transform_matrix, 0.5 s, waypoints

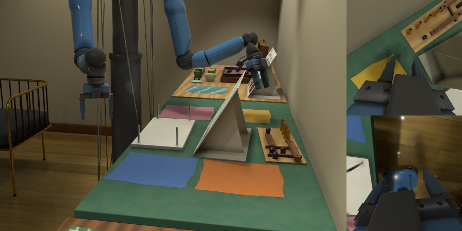R 527 -142 917, 0 0 -100, 0 -100 0, 94. L 320 597 984, 37 20 -91, 48 -88 0, 44. Base. Camera 2113 -104 1338, -95 16 -26, 16 99 2
right matrix: 1.000 0.000 0.000 0.527 0.000 -1.000 0.000 -0.142 0.000 0.000 -1.000 0.917; gripper: 0.094
left matrix: 0.793 0.483 0.371 0.320 0.439 -0.876 0.200 0.597 0.421 0.004 -0.907 0.984; gripper: 0.044
base: 0.000 0.000 0.000

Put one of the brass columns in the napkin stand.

left matrix: 0.566 0.820 0.087 0.382 0.811 -0.573 0.119 0.656 0.147 0.003 -0.989 0.924
